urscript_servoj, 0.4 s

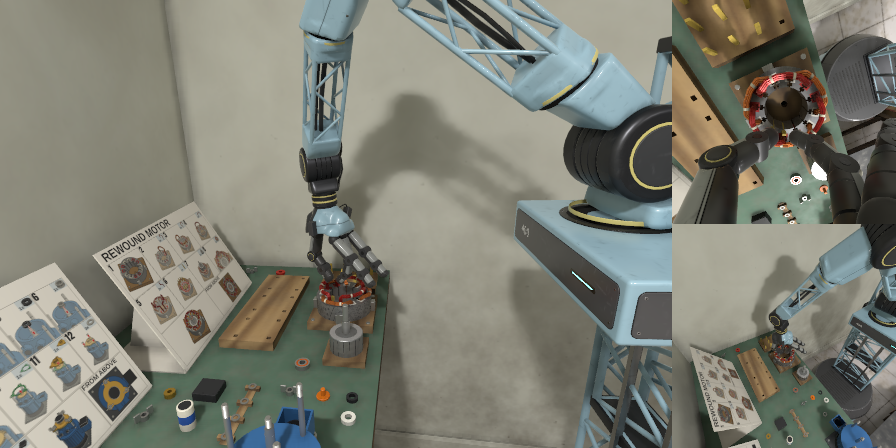R joints -5 48 -40 117 48 40 142, 544 -249 881, -9 4 -100, -86 51 9, 13, tips 0 -19 176, 30 123 158, 0 17 178, -30 123 158. Torso joints 564. Base. Camera 438 640 1292, 10 -95 -30, -99 -10 -4
servoj([-0.0911, 0.8330, -0.7049, 2.0498, 0.8425, 0.6921, 2.4834])
rq_move(233)
set_thumb([0.000, -0.019, 0.176])
set_index([0.030, 0.123, 0.158])
set_middle([0.000, 0.017, 0.178])
set_ring([-0.030, 0.123, 0.158])
set_torso([0.564])
set_base([0.000, 0.000, 0.0000])

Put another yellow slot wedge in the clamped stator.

servoj([0.1324, 0.8525, -0.6437, 1.9774, 0.7484, 0.6558, 2.0855])
set_index([0.030, 0.124, 0.158])
set_ring([-0.030, 0.124, 0.158])
set_base([0.000, 0.000, 0.0001])
